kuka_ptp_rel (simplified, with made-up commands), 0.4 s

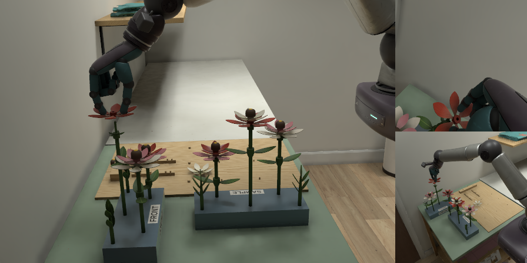R joints -19 48 -1 58 -12 39 27, 743 216 286, 1 6 -100, 100 0 0, 15, tips 15 25 125, 15 67 126, 7 44 69, -10 41 61, -21 40 55. Torso joints 712. Base. Camera 572 1075 532, 0 -94 -33, -100 1 -4

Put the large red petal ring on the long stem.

PTP_REL {A1 -0.63, A2 0.07, A3 -0.51, A4 1.10, A5 -0.15, A6 -1.25, A7 1.33}
GRIP(0.1)
